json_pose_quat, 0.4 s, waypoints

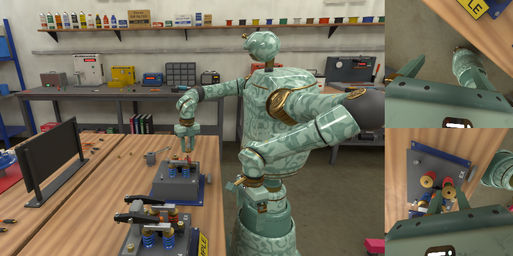R 421 44 191, 0 0 -100, -91 -42 0, 32. L 223 431 136, 0 0 -100, 30 -95 0, 110. Base. Camera 408 1039 661, -1 -94 -35, -100 2 -1
{"right": {"position": [0.421, 0.044, 0.191], "rotation": [0.000, -0.842, 0.539, 0.002], "gripper": 0.032}, "left": {"position": [0.223, 0.431, 0.136], "rotation": [0.002, 0.989, 0.150, 0.001], "gripper": 0.110}, "base": [0.000, 0.000, 0.000]}

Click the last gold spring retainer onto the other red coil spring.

{"right": {"position": [0.424, 0.049, 0.183], "rotation": [0.004, -0.842, 0.539, 0.002], "gripper": 0.000}}
